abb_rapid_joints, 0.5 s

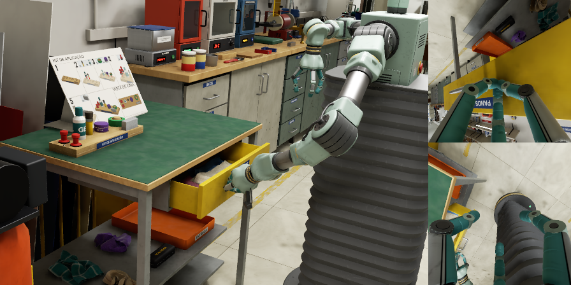R joints 86 50 -89 138 -129 109 53, 340 -198 971, 0 1 -100, -100 0 0, 80, tips 0 -48 147, 41 24 147, -42 24 146. L joints -7 59 -37 98 -136 4 105, 407 333 719, 70 -41 -59, 36 91 -21, 0, tips 0 2 145, 7 -6 147, -5 -7 147. Torso joints 403. Base. Camera -260 1773 1382, 43 -85 -31, -88 -47 6
T_ROB_R: MoveAbsJ [85.7,50.0,-89.3,137.5,-129.0,109.2,52.6], vmax, fine, tool0;
T_ROB_R: g_MoveTo 79.9;
T_ROB_R: Set_thumb [0.0,-48.0,146.9];
T_ROB_R: Set_index [41.3,24.1,146.8];
T_ROB_R: Set_middle [-41.7,24.0,146.4];
T_ROB_L: MoveAbsJ [-7.5,59.5,-36.8,98.2,-135.8,3.8,104.7], vmax, fine, tool0;
T_ROB_L: g_MoveTo 0.0;
T_ROB_L: Set_thumb [0.0,2.3,145.3];
T_ROB_L: Set_index [6.7,-6.0,147.1];
T_ROB_L: Set_middle [-4.7,-7.0,147.1];
Set_torso [403.0];
Set_base [0.0,0.0,0.0];

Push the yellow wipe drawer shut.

T_ROB_R: MoveAbsJ [85.6,50.0,-89.3,137.4,-128.9,109.2,52.5], vmax, fine, tool0;
T_ROB_R: g_MoveTo 80.7;
T_ROB_R: Set_thumb [0.0,-48.5,146.8];
T_ROB_R: Set_index [42.1,24.3,146.7];
T_ROB_R: Set_middle [-41.9,24.3,146.4];
T_ROB_L: MoveAbsJ [4.6,58.9,-46.4,93.2,-131.4,3.5,104.0], vmax, fine, tool0;
T_ROB_L: g_MoveTo 7.3;
T_ROB_L: Set_thumb [0.0,-8.9,139.6];
T_ROB_L: Set_index [-10.7,6.5,135.3];
T_ROB_L: Set_middle [12.1,6.6,135.2];
Set_base [-0.1,0.0,0.0];
